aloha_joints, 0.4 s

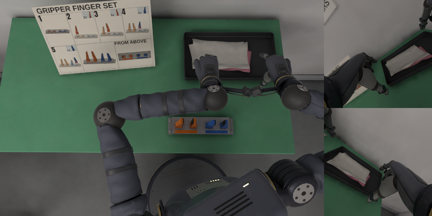R joints 122 85 -105 143 55 -84 75, 437 -328 202, 25 -7 -97, 93 -28 26, 65, tips 15 -7 124, 15 101 125, 6 43 74, -10 41 66, -21 39 60. L joints 91 2 -79 105 42 -94 79, 493 -139 202, 25 -7 -97, -93 27 -26, 64, tips 15 7 124, 15 -99 126, 7 -43 74, -10 -40 66, -21 -39 60. Torso joints 595. Base. Camera 202 119 1040, 24 -7 -97, -29 -96 0
[1.588, 0.044, -1.377, 1.832, 0.728, -1.635, 1.387, 0.66, 0.015, 0.007, 0.124, 0.015, -0.099, 0.126, 0.007, -0.043, 0.074, -0.010, -0.040, 0.066, -0.021, -0.039, 0.060, 2.128, 1.482, -1.835, 2.500, 0.960, -1.461, 1.308, 0.67, 0.015, -0.007, 0.124, 0.015, 0.101, 0.125, 0.006, 0.043, 0.074, -0.010, 0.041, 0.066, -0.021, 0.039, 0.060, 0.595, 0.000, 0.000, 0.000]

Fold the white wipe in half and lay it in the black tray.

done
